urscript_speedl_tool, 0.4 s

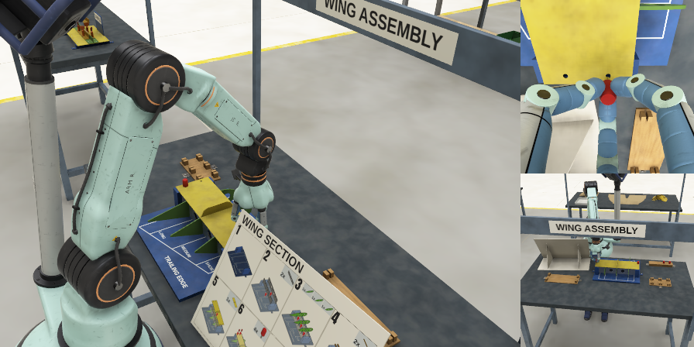R -12 816 1000, -1 100 0, 100 1 0, 9, tips 0 -11 145, 10 6 146, -12 7 146. Base. Camera 939, 0 54 84, 100 -1 0

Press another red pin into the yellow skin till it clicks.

speedl(in_tool([0.002, 0.000, 0.003, -0.02, 0.00, 0.00]), a=5)
rq_move(197)
set_thumb([0.000, 0.000, 0.000])
set_index([0.000, 0.000, 0.000])
set_middle([0.000, 0.000, 0.000])
set_base([0.000, 0.000, 0.000])
